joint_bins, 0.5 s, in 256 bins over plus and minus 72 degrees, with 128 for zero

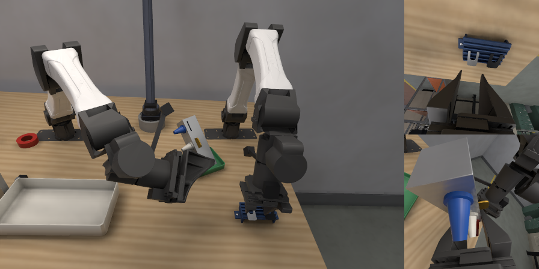R joints 35 43 66 25 36 90, 415 152 184, -11 91 -41, 57 40 72, 32. L joints 3 20 93 48 88 -5, 457 277 68, 33 -5 -94, 15 99 0, 41. Camera 805 82 548, -80 12 -59, 10 99 6

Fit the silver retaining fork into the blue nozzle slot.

128 128 128 128 128 128 74 129 129 131 124 131 132 127
